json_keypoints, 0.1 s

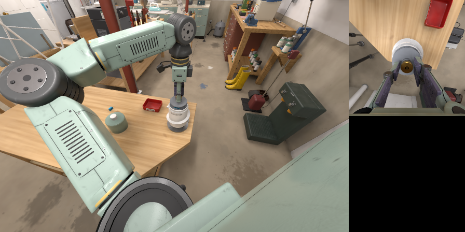R 589 -243 214, 0 0 -100, 87 -50 0, 34. Base. Camera 226 -36 547, 59 -30 -75, -45 -89 0
{"arm": {"points": [589.4, -243.2, 333.5, 565.5, -229.8, 213.5, 612.7, -256.9, 213.5]}, "base": [0.0, 0.0, 0.000]}

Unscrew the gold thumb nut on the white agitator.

{"arm": {"points": [589.8, -243.5, 336.0, 570.1, -224.6, 216.0, 608.9, -262.7, 216.0]}, "base": [0.0, -0.1, 0.000]}
